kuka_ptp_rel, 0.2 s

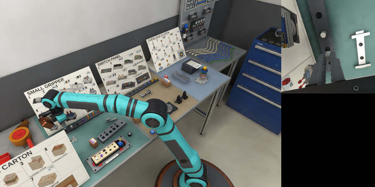R joints -41 25 71 0 84 -54, 703 555 67, -1 0 -100, -100 -8 1, 10. Base. Camera -146 615 975, 59 -45 -67, -61 -80 0

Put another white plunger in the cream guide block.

PTP_REL {A1 0.20, A2 -3.01, A3 1.40, A4 0.41, A5 1.36, A6 0.27}
GRIP(0.2)
